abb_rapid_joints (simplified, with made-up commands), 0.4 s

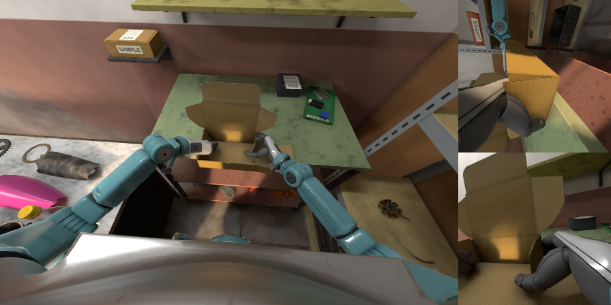R joints 14 22 -32 95 36 -15 40, 515 -56 815, 28 79 -55, 95 -14 28, 54, tips 26 16 124, 21 85 125, 4 84 125. L joints 20 32 -33 110 42 -47 -67, 501 127 821, 68 3 -73, -4 100 0, 21, tips 15 -31 123, 21 -68 124, 4 -66 124. Torso joints 298. Base. Head 4 57. Camera 139 5 1340, 54 4 -84, 7 -100 0
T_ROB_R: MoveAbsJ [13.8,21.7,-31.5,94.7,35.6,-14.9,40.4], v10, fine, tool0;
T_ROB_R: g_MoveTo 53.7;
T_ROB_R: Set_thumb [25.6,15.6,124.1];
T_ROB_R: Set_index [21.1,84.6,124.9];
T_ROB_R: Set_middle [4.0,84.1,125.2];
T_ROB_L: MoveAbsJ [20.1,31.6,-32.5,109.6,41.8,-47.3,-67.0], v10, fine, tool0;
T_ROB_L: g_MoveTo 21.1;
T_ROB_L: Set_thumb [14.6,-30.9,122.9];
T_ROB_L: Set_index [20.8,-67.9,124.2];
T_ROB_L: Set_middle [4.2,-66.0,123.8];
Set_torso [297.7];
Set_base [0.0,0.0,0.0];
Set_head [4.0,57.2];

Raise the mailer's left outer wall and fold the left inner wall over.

T_ROB_R: MoveAbsJ [14.0,21.7,-32.1,94.0,35.5,-14.6,39.9], v20, fine, tool0;
T_ROB_R: g_MoveTo 60.9;
T_ROB_R: Set_thumb [15.3,8.1,124.6];
T_ROB_R: Set_index [21.5,83.2,125.0];
T_ROB_R: Set_middle [4.0,83.5,125.2];
T_ROB_L: MoveAbsJ [28.6,30.2,-33.3,103.1,52.3,-59.5,-64.1], v100, fine, tool0;
T_ROB_L: g_MoveTo 5.7;
T_ROB_L: Set_thumb [19.1,-62.5,108.8];
T_ROB_L: Set_index [20.2,-49.0,118.0];
T_ROB_L: Set_middle [4.5,-58.1,120.7];
Set_base [0.0,-0.1,0.0];
